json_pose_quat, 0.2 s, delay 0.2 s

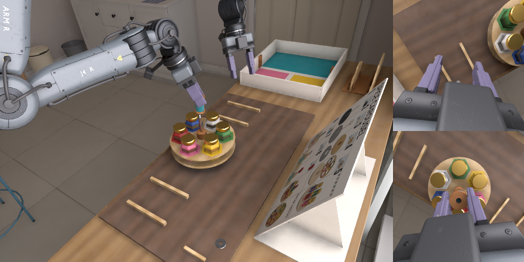R 208 -24 979, 28 23 -93, 66 -75 2, 31. L 226 207 953, 33 -26 -91, -62 -79 0, 56. Base. Camera 631 -571 1402, -50 61 -62, 82 57 -10
{"right": {"position": [0.208, -0.024, 0.979], "rotation": [0.057, -0.918, -0.351, -0.176], "gripper": 0.031}, "left": {"position": [0.226, 0.207, 0.953], "rotation": [0.072, 0.922, -0.319, 0.205], "gripper": 0.056}, "base": [0.000, 0.000, 0.000]}

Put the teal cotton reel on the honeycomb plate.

{"right": {"position": [0.202, -0.022, 0.969], "rotation": [0.063, -0.912, -0.367, -0.171], "gripper": 0.016}, "left": {"position": [0.225, 0.207, 0.952]}}
